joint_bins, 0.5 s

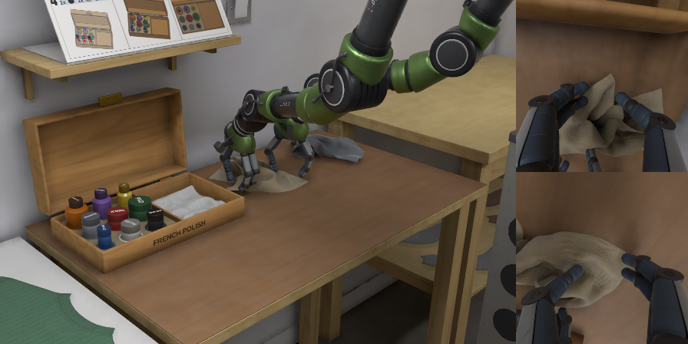R joints -21 21 52 22 -35 148, 599 8 853, 3 2 -100, -77 -64 -3, 55, tips 0 -37 146, 12 36 147, -12 35 147. L joints -9 17 57 -16 -31 -158, 633 154 850, 9 0 -100, 99 5 9, 39, tips 0 28 146, 12 -27 147, -12 -27 147. Torso joints 802. Base. Camera -584 1125 1527, 70 -60 -39, -65 -76 1

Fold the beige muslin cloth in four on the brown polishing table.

125 145 94 126 137 128 117 128 128 128 128 129 128 128 129 128 128 141 105 130 126 127 86 128 129 128 128 126 128 128 126 128 128 128 128 128
